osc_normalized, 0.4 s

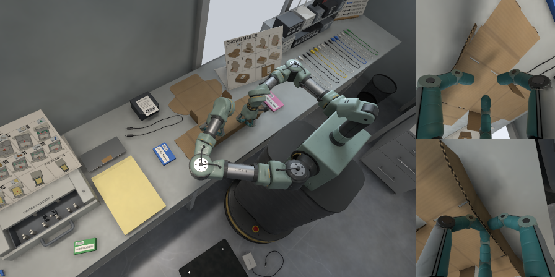R 407 16 57, 0 0 -100, -45 90 0, 2, tips 0 -8 128, 10 7 129, -6 2 128. L 475 224 114, 15 -1 -99, 43 90 6, 44, tips 0 30 133, 26 -15 132, -26 -15 132. Base. Camera 102 771 1190, 28 -40 -87, -67 -73 12

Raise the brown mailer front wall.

[0.000, 0.000, 0.000, 0.000, 0.000, 0.000, 1.00, 0.000, 0.000, 0.000, 0.000, 0.000, 0.000, 0.000, 0.000, 0.000, -0.163, 0.132, -0.292, 0.010, -0.052, -0.142, 0.38, 0.000, 0.000, 0.000, 0.000, 0.000, 0.000, 0.000, 0.000, 0.000, 0.000, 0.000, 0.000]
